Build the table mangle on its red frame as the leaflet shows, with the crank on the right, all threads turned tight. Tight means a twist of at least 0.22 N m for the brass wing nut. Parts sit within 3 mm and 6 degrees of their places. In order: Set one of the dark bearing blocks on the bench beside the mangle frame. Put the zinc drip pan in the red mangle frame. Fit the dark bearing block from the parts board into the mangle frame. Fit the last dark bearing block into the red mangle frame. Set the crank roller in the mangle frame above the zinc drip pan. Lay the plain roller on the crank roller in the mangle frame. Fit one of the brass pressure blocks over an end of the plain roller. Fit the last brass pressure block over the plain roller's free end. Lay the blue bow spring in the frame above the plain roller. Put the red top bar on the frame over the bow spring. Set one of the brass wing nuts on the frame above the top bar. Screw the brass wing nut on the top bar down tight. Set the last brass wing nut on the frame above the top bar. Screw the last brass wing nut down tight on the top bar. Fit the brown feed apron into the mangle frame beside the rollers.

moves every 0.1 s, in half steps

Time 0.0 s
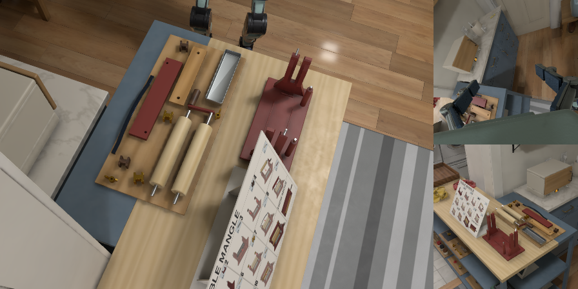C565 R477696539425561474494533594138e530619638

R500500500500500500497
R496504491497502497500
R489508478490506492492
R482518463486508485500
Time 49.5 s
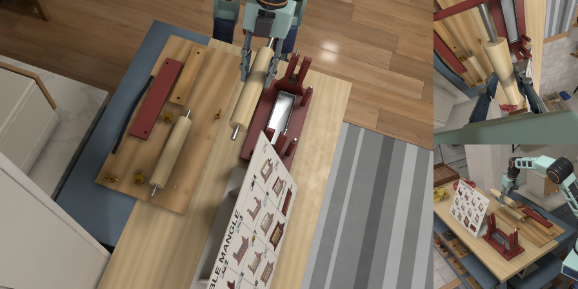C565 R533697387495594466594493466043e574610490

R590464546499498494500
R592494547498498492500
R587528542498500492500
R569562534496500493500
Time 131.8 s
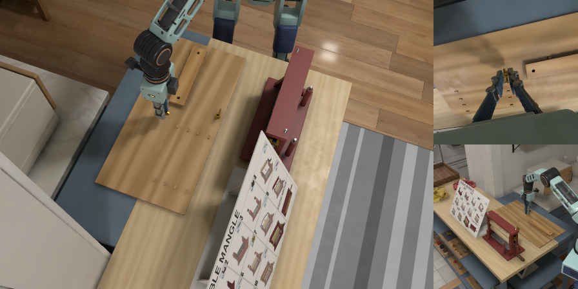C565 R475757397499600499525501597015e526647458

R581444525491472506500
R586450526486470509500
R581454525482472512500
R579456525480472513500e557420565
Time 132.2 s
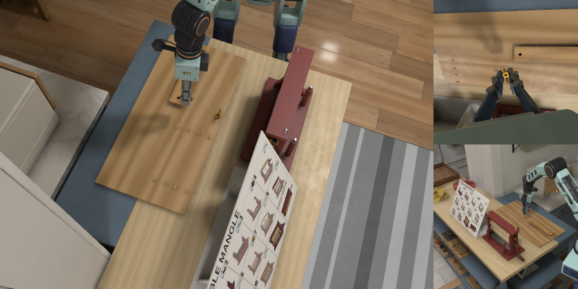C565 R491747402494599489506512599015e538625470

R581456525480472513500
R586456526484472512500
R590456527490470508500
R594454528499468504500
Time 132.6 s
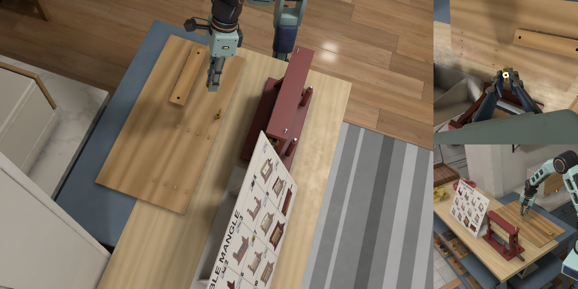C565 R512736408489595472480526594015e549610487

R595454530506468501500
R593458531516470498500
R588460530524472497500
R588460526528472496500
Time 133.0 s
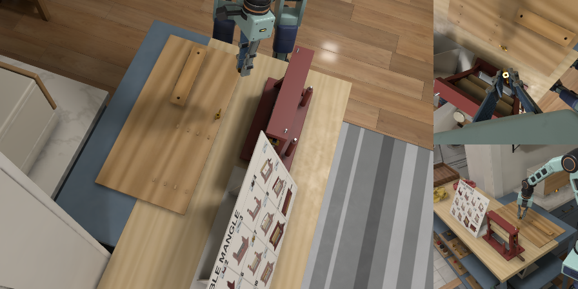C565 R533726415495598479458517589015e555605497

R584462526526472496500
R586462528524472497500
R590460529522472497500
R590464529516478498500
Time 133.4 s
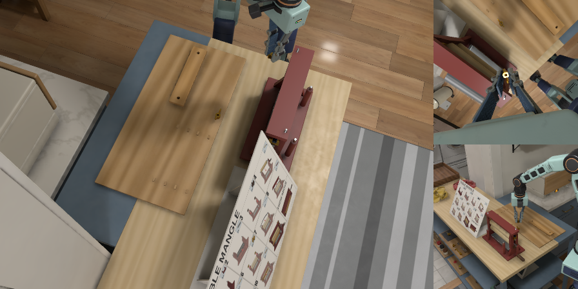C565 R552717421499600495440503580015e559603500

R586470526510486500500
R564482521
R539492512
R520498506502500498500
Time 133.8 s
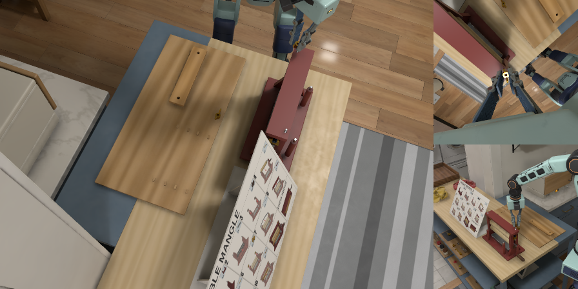C565 R566713425499600499435500576015e562602503

hold
hold
hold
R499508496
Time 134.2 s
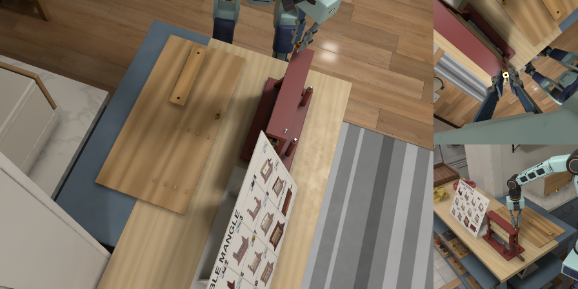C565 R567713426499600500435500576015e562602503

R499514494500500502500
R499512494
R502508498
R502506502
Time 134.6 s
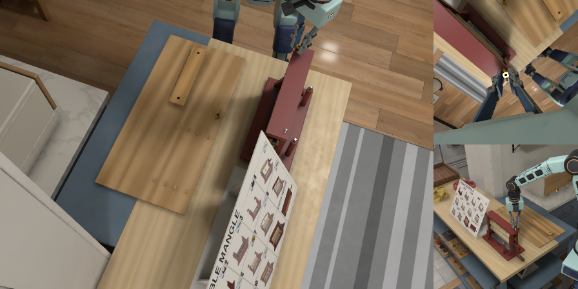C565 R567715425499600500435499576015e562603501

R502508502
R500510500
R500512500
hold
